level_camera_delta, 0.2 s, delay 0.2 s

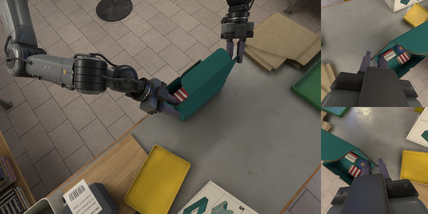R 15 566 245, 69 71 -12, -18 1 -98, 24. L 231 567 431, 1 71 -70, -100 0 -2, 25. Base. Camera 722, -6 91 41, 100 6 0

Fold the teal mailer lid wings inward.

R497501514500535502499 L487501505502465500498 B500500500
